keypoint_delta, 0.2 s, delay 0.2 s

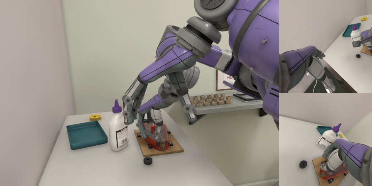R 19 298 674, 0 100 -1, -78 0 63, 22, tips 15 28 125, 23 65 126, 6 65 126, -10 40 66. L 34 152 435, 0 100 0, 98 0 -20, 96, tips 15 12 123, 21 -106 124, 4 -106 125, -13 -107 122. Base. Camera 1261, -1 23 97, 100 5 0

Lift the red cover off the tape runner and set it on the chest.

R505493525493500496505499509t500500500i500499500m500499500r500500500 L500500500 B500500500
